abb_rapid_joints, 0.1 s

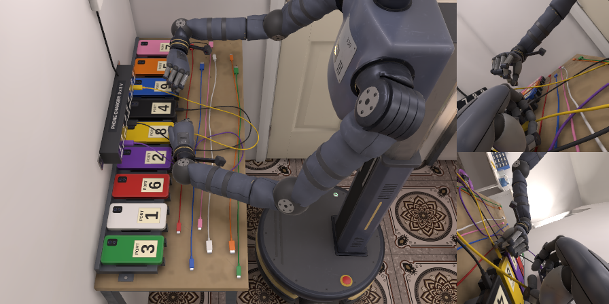R joints 31 22 -13 58 103 -86 -127, 573 -152 103, 38 64 -67, -39 76 51, 0, tips 18 36 106, 18 59 108, 7 43 74, -10 40 66, -22 40 59. L joints 25 8 -32 60 99 -56 -96, 524 -56 23, 12 -61 -79, -10 78 -62, 0, tips 17 -40 107, 19 -53 109, 7 -43 72, -10 -40 64, -22 -39 58. Torso joints 820. Base. Camera 368 805 1144, 2 -58 -82, -100 -3 0
T_ROB_R: MoveAbsJ [30.7,21.6,-13.2,58.0,102.5,-86.2,-126.7], vmax, fine, tool0;
T_ROB_R: g_MoveTo 0.0;
T_ROB_R: Set_thumb [17.7,36.1,106.2];
T_ROB_R: Set_index [18.4,58.7,107.7];
T_ROB_R: Set_middle [6.6,43.1,73.7];
T_ROB_R: Set_ring [-9.6,39.9,65.7];
T_ROB_R: Set_little [-21.6,39.6,59.3];
T_ROB_L: MoveAbsJ [25.3,7.6,-32.1,59.7,99.1,-55.9,-95.8], vmax, fine, tool0;
T_ROB_L: g_MoveTo 0.0;
T_ROB_L: Set_thumb [17.0,-39.7,107.4];
T_ROB_L: Set_index [18.8,-53.1,108.8];
T_ROB_L: Set_middle [6.6,-43.3,72.0];
T_ROB_L: Set_ring [-9.7,-40.4,64.3];
T_ROB_L: Set_little [-21.6,-39.4,57.9];
Set_torso [820.3];
Set_base [0.0,0.0,0.0];

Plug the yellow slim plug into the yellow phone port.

T_ROB_R: Set_thumb [17.1,35.6,106.6];
T_ROB_R: Set_index [18.4,58.5,107.6];
T_ROB_R: Set_middle [6.6,43.2,73.9];
T_ROB_R: Set_ring [-9.7,40.4,65.3];
T_ROB_R: Set_little [-21.4,39.6,58.8];
T_ROB_L: MoveAbsJ [26.2,8.8,-34.8,62.5,94.8,-53.9,-89.7], vmax, fine, tool0;
T_ROB_L: Set_thumb [20.0,-56.7,96.4];
T_ROB_L: Set_index [22.8,-38.1,97.9];
T_ROB_L: Set_middle [6.6,-43.3,69.0];
T_ROB_L: Set_ring [-9.7,-40.4,61.3];
T_ROB_L: Set_little [-20.6,-39.4,55.9];
Set_base [0.2,0.0,0.0];
